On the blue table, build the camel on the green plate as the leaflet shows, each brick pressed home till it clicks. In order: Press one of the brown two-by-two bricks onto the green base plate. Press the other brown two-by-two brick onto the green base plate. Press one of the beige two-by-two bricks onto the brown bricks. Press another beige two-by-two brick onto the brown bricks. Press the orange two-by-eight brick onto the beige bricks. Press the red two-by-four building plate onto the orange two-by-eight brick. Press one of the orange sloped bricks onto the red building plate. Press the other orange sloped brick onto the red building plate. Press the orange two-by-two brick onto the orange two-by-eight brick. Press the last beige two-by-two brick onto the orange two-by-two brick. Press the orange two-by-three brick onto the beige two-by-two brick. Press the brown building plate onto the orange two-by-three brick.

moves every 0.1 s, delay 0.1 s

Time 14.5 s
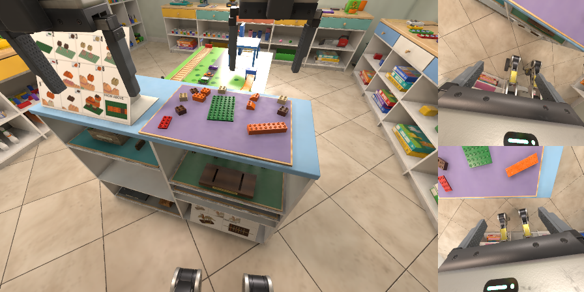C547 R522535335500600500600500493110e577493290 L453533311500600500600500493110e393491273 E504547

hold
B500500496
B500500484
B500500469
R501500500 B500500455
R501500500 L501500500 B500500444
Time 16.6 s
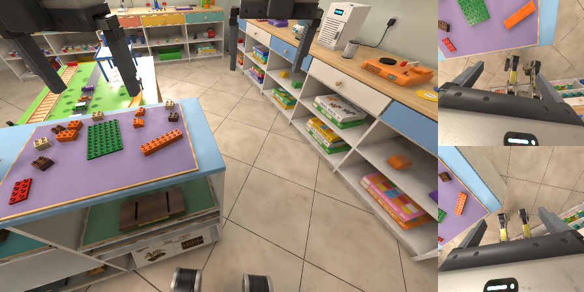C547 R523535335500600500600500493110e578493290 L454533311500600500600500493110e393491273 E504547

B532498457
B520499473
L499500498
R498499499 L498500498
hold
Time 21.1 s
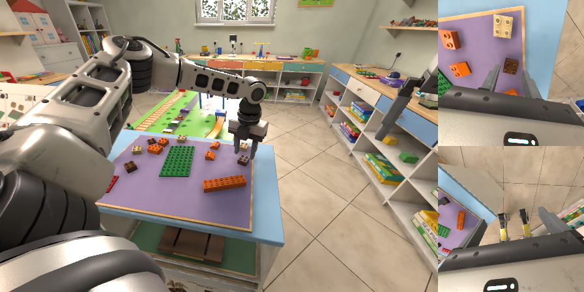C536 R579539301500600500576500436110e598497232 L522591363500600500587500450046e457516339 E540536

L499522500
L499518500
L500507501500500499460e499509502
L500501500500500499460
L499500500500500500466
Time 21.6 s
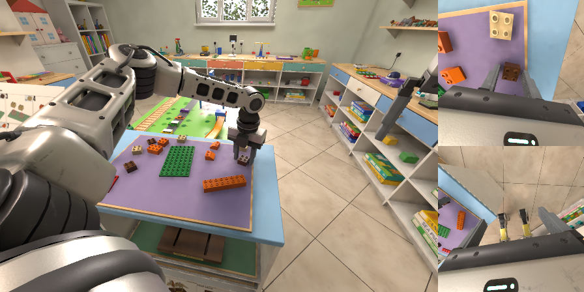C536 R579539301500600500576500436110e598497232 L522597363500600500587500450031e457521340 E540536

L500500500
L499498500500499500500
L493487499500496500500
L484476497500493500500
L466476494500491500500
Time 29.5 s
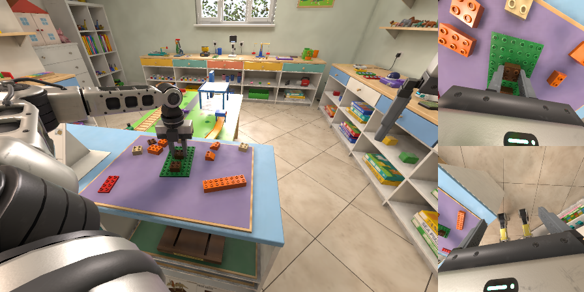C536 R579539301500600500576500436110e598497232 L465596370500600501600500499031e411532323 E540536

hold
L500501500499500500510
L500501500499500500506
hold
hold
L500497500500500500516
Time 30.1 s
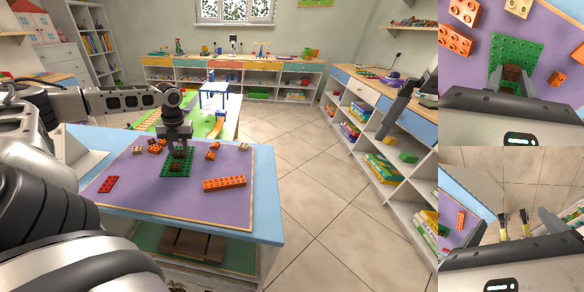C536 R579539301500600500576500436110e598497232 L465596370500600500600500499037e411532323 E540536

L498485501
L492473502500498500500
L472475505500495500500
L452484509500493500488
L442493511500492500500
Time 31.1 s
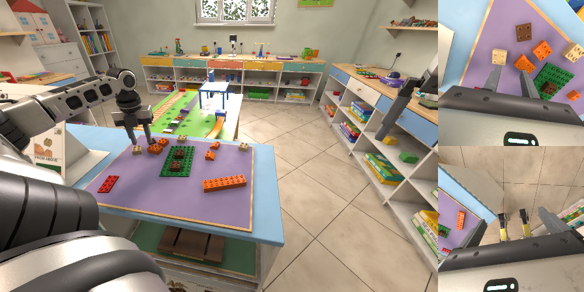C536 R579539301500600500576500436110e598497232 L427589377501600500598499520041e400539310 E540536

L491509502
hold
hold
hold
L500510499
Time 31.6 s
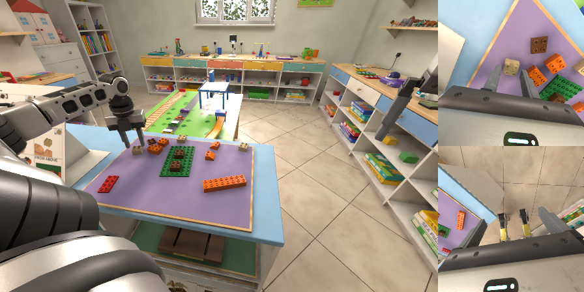C536 R579539301500600500576500436110e598496232 L423592378500600500597500523041e399540310 E540536

L500519499501500500500
L500516500
L500507500
hold
hold
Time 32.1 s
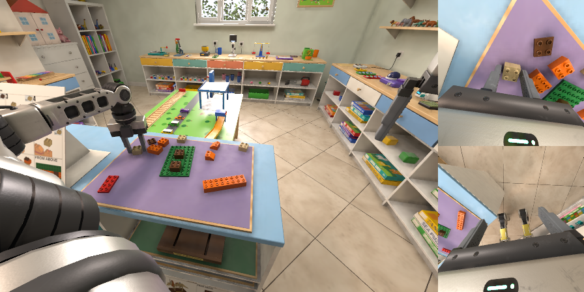C536 R579539301500600500576500436110e598496232 L423598377500600500597500523041e399540309 E540536

L500500500500500500460
hold
hold
hold
L500498500
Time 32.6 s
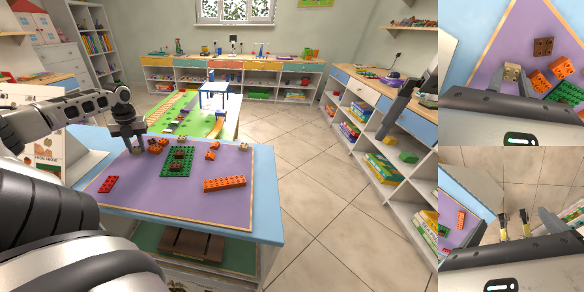C536 R579539301500600500576500436110e598497232 L423598377500600500597500523031e399540309 E540536

L501487500
L505475497500501500500
L520474488500503500500
L535481480499505500500e500503499
L543488475499507500500e501503501
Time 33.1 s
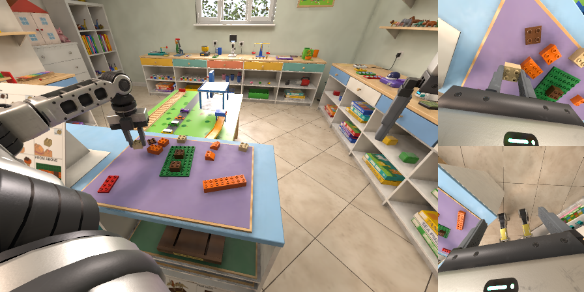C536 R579539301500600500576500436110e598496232 L432588373500600500598500519031e399540309 E540536

L546493474500507500500
L546496473500507500500
L546498473499507499500
L543502475499507499500
L539505477499507500500
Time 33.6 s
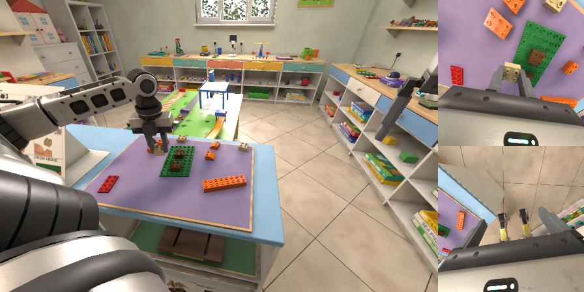C536 R579539301500600500576500436110e598497232 L456586358500600501600500505031e401538312 E540536

L527508484500505500500
L515510491500504499500
L506507497
hold
L500500500
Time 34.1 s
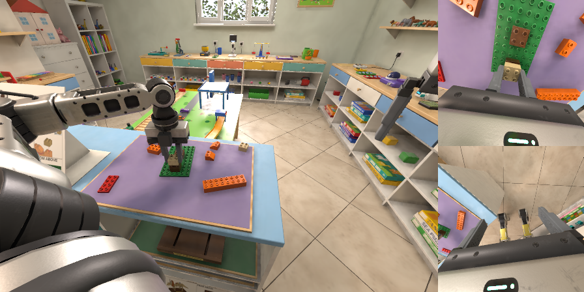C536 R579539301500600500576500436110e598496232 L464589354500600500600500499031e403536315 E540536

L500500500
hold
L500502500
L500505500
L500511500
L500515500
L500508500
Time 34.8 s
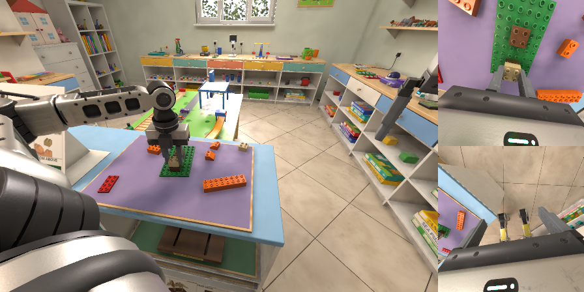C536 R579539301500600500576500436110e598497232 L465591354500600501600500499031e403536315 E540536

L499502500
L500501500
hold
hold
hold
L500501500499500500510
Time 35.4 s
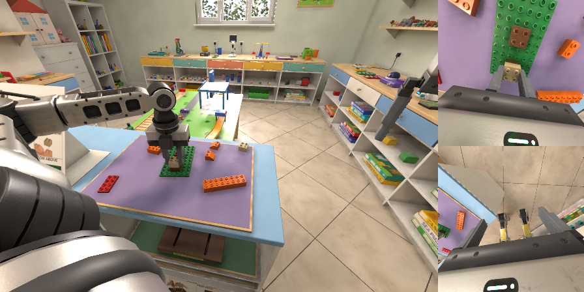C536 R579539301500600500576500436110e598497232 L465592354500600501600500499031e403536315 E540536

L500501500499500500506
hold
hold
L500491500500500500516
L500476500
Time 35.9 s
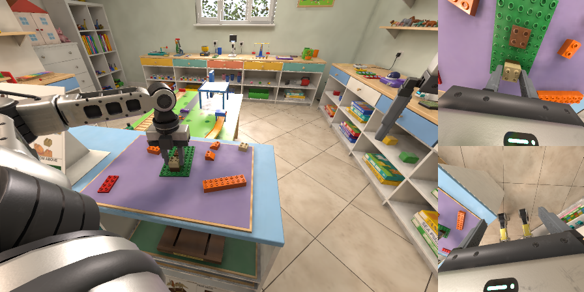C536 R579539301500600500576500436110e598496232 L465591353500600500600500499037e403536315 E540536

L511469505500502500500
L530473515500505500500
L545483523500507501494e538472533
L552494525500509501500e546470533
L555500527501510500500e552475530
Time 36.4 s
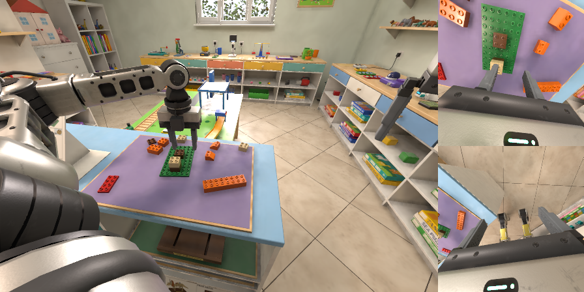C536 R579539301500600500576500436110e598496232 L479579361499600500600501491047e419525328 E540536

L556505527500510499500e556482526
L556508528500510499500e558488521
L555511528501511500500e561496517
L553515526501511500500e561503512
L548519523501510499500e558509508
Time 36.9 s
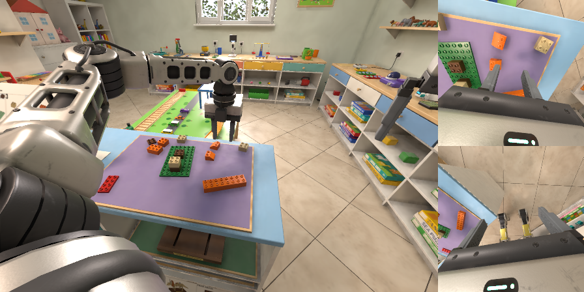C536 R579539301500600500576500436110e598496232 L510582376499600499596501471047e452520340 E540536

L537520518501508499500
L522520512501506499500
L510516507501504499500
L503508503
L501502501500500500500
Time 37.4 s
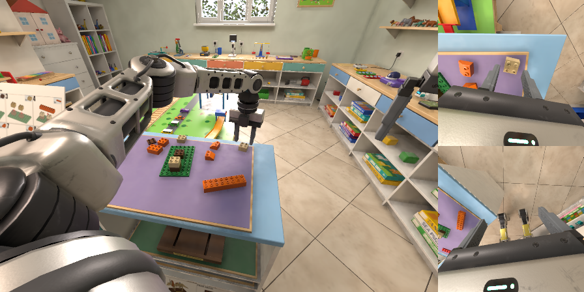C536 R579539301500600500576500436110e598496232 L524592383500600500592500460047e467525340 E540536

L500500500
hold
hold
hold
L499500500
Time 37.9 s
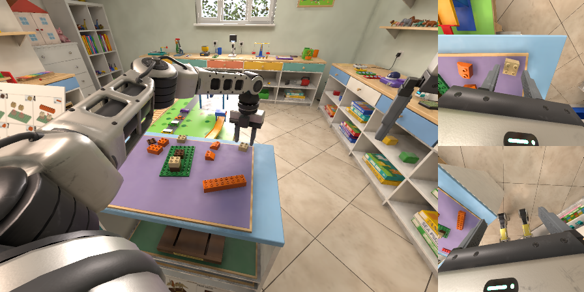C536 R579539301500600500576500436110e598496232 L524592383500600500592500460047e467525340 E540536

hold
hold
hold
L500511500500501500500
L500520500
L500517500
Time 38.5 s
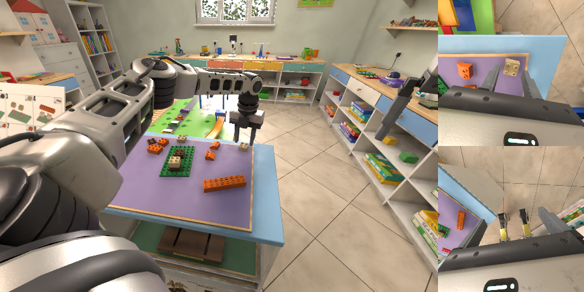C536 R579539301500600500576500436110e598496232 L524595383500600500591500459047e467527341 E540536

L500507500
hold
hold
L500500500500500500460
L500500500500500500460
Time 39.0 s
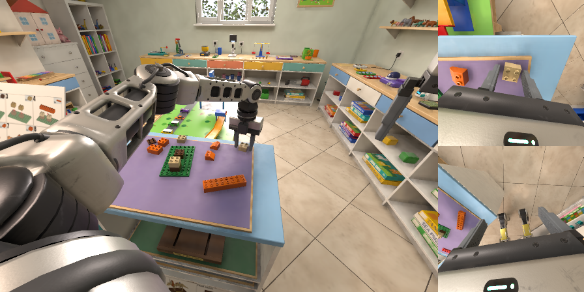C536 R579539301500600500576500436110e598496232 L524598383500600500591500459044e467528341 E540536

L500500500500500500469
hold
L499498500
L493490499500498500500
L485481497500496500500
L470479493500493500500e465484499
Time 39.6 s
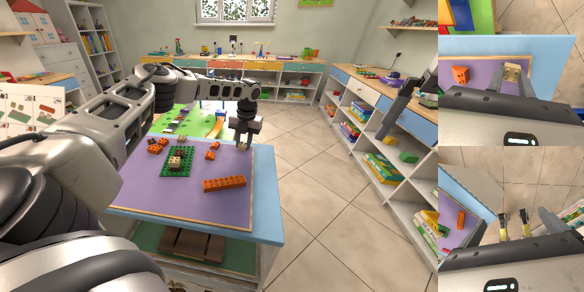C536 R579539301500600500576500436110e598496232 L522595382500600500592500461031e463526341 E540536

L457482490500492500500
L451487489499492500500
L450490489499491500500
L450492489500490500500
L449493489500490501500
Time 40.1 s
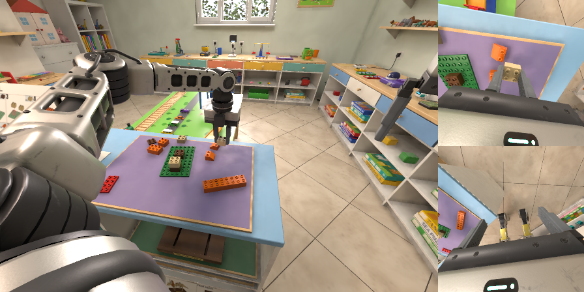C536 R579539301500600500576500436110e598497232 L498587377501600501597499476031e435523336 E540536

L449495489499491501500
L450497489499491500500
L453500490499491500500
L458504491500492501500
L471510494500494501500
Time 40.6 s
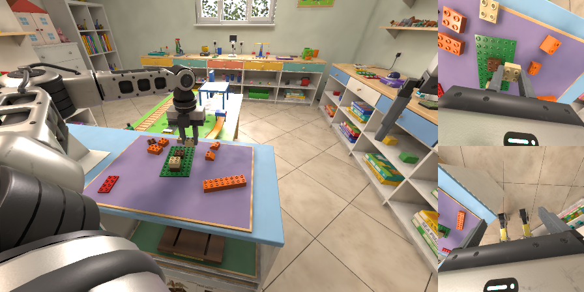C536 R579539301500600500576500436110e598497232 L470585371501600500600499494031e413530324 E540536

L486512497500496500500
L495509499
hold
hold
hold
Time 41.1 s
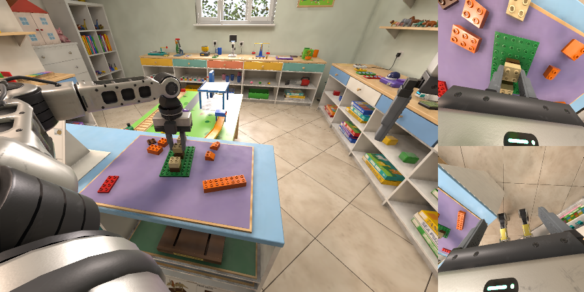C536 R579539301500600500576500436110e598497232 L464589370500600500600500498031e410532322 E540536

L500502500500499500500
L500505500
L500512500
L500515500
L500510500
L500506500
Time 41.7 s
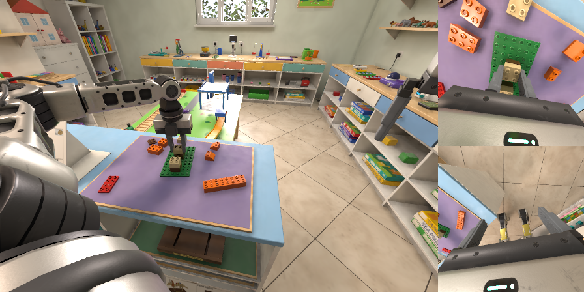C536 R579539301500600500576500436110e598497233 L465591370501600501600499499031e410532323 E540536

L500505499
hold
L500505500
hold
L500504500
L501500500
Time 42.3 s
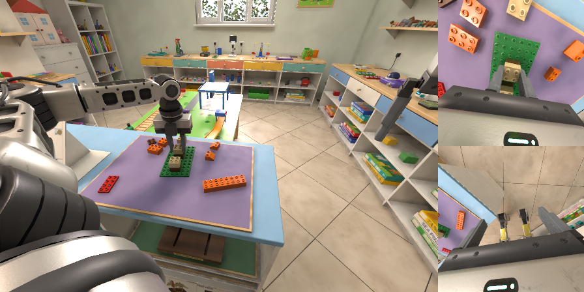C536 R579539301500600500576500436110e598497232 L464591370500600500600500499031e410532322 E540536

L501497500
hold
L501501500
L500510500
L500515500
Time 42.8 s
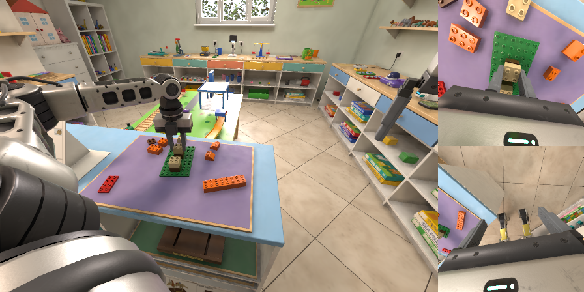C536 R579539301500600500576500436110e598496232 L465591370500600500600500499031e410532323 E540536

L499511500
L499506500
hold
L499505500
hold
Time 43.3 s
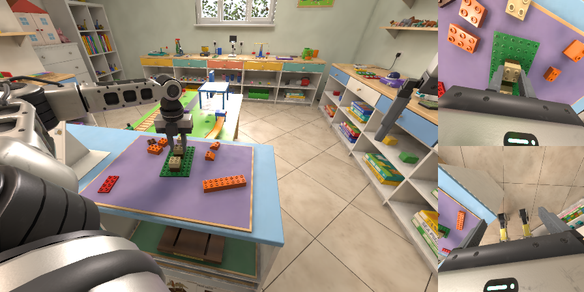C536 R579539301500600500576500436110e598497232 L465591370500600500600500499031e410532323 E540536

hold
L499501500
L498497500
L499497500500501500500
L500501500
L500510500
L500515500
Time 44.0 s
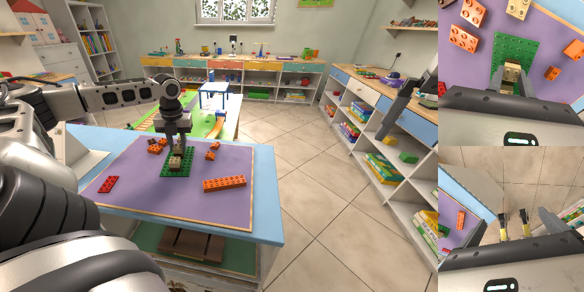C536 R579539301500600500576500436110e598497232 L464591370500600500600500498031e410532322 E540536

L499508500
L499502500
hold
hold
hold
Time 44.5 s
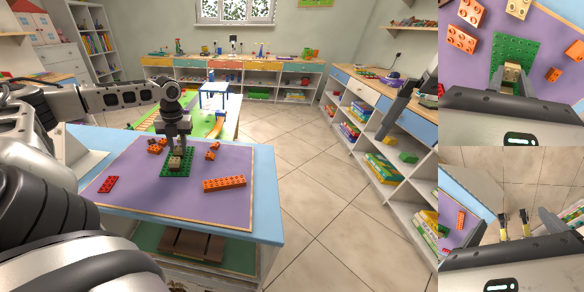C536 R579539301500600500576500436110e598497232 L464592370500600500600500499031e410532322 E540536

hold
L500500500
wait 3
L500500500500500500510
L500500500500500500505
hold
hold
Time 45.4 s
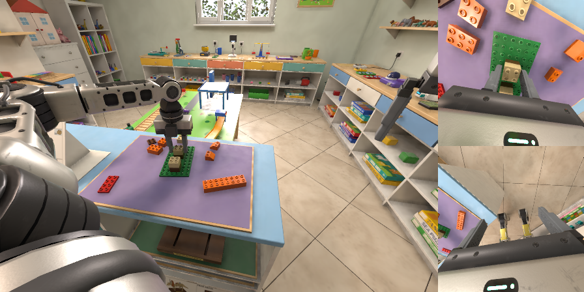C536 R579539301500600500576500436110e598497232 L465592370500600500600500498036e410532322 E540536

L500495500500500500516
L499480500
L504468495500505500500
L515464485500517500500
L527471475500528500494
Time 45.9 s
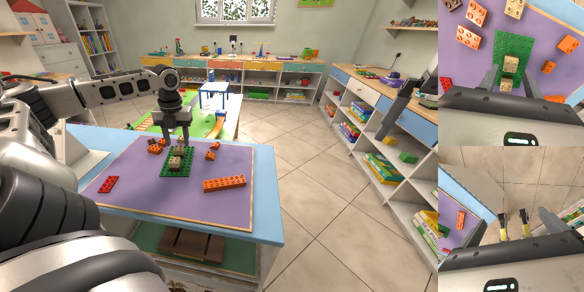C536 R579539301500600500576500436110e598497232 L467580367500600500599500487052e410531322 E540536

L536491467500536501500
L541510462499541501500
L542520460499542500500
L541523462499542500500e522493515
L538524465500541500500e526492516
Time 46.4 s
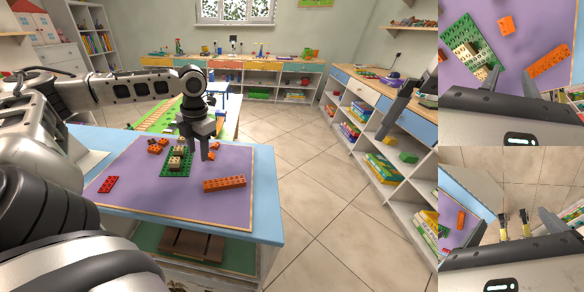C536 R579539301500600500576500436110e598497232 L489584346499600500562501422046e420528329 E540536

L532522471500537499500e526496514
L523518478499528499500e519498510
L514512487499518499500
L506505494500509499500
hold
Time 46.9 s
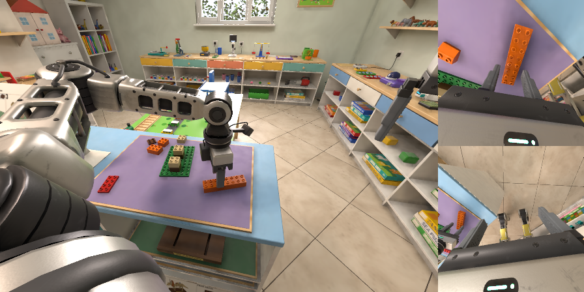C536 R579539301500600500576500436110e598497232 L500592336500600500520500402046e429526334 E540536

L500500500
hold
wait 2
L501500501
hold
hold
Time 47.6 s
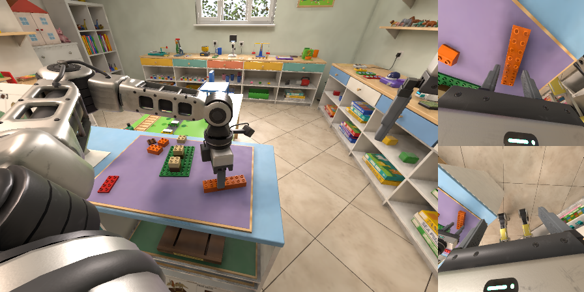C536 R579539301500600500576500436110e598497232 L500592336500600500521500402046e429526334 E540536

hold
L500511500
L500520500
L500516500
L500507500500500500460
L500502500500500500460
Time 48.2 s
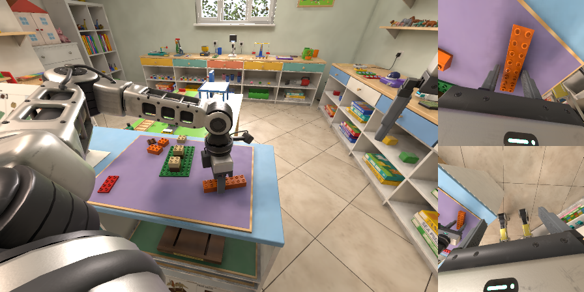C536 R579539301500600500576500436110e598497232 L500598336500600500521500402046e430528335 E540536

L500500500500500500466
hold
L499498501500498500500
L494487504500489500500
L486476510500478500500
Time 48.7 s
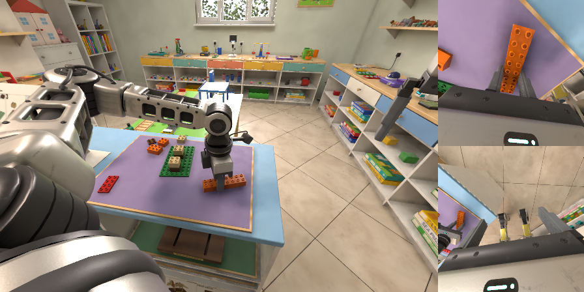C536 R579539301500600500576500436110e598497232 L499596337500600500528500404031e428528334 E540536

L472472520500468500500
L460474529500460501500
L454478533500457501500
L452482534500456500500
L453488533500456500500
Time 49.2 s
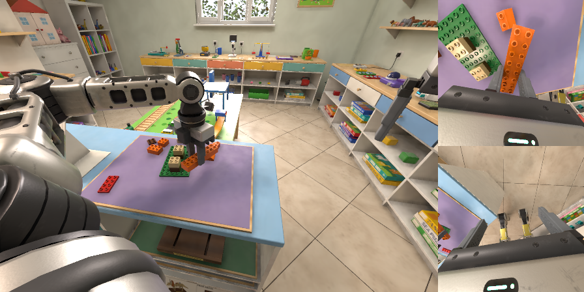C536 R579539301500600500576500436110e598497232 L478583352500600500586500448031e412531324 E540536

L458495530500459501500
L472505521500468501500
L485512511500478501500
L494509504501488501500
hold
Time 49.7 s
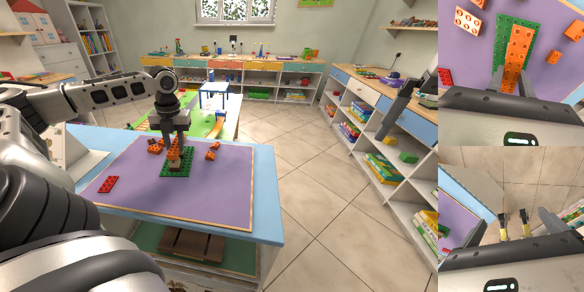C536 R579539301500600500576500436110e598497232 L464584362500600500600500499031e407533319 E540536

L500500500
hold
hold
L501502500
L501506500
L500513500
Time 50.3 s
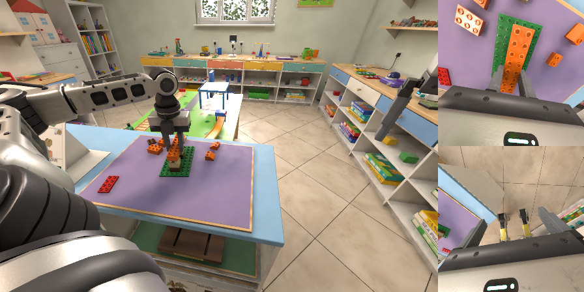C536 R579539301500600500576500436110e598497232 L465586362499600500600501499031e407533319 E540536

L500518499500500499500
L500517499
L500513499
L500508499
L500502499
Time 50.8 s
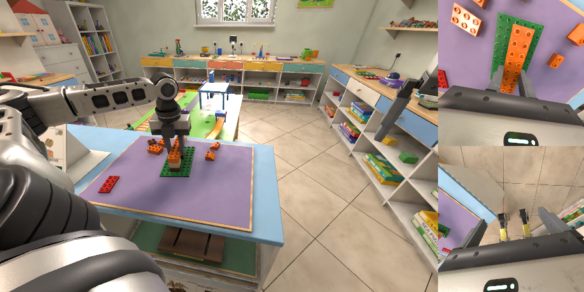C536 R579539301500600500576500436110e598497232 L465587362500600501600500499031e407533319 E540536

L500501499
hold
hold
hold
L500501500499500500510
L500501500499500500505
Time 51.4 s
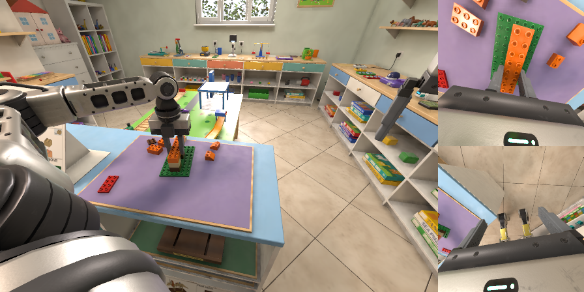C536 R579539301500600500576500436110e598497232 L465587362500600501600500499031e406533319 E540536

hold
hold
L500497500499500500516
L500486500
L499473499
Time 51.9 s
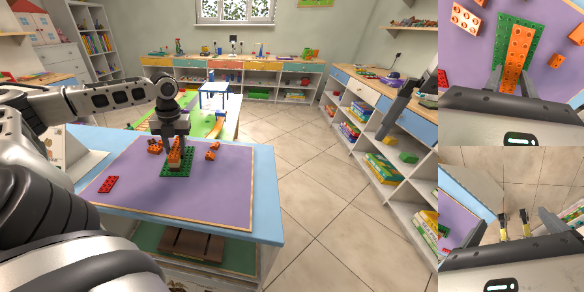C536 R579539301500600500576500436110e598497232 L464587362500600500600500499052e407533319 E540536

L489465494
L477466489500500500494
Re500500500 L465484483e480516475
L456503478
L454516477
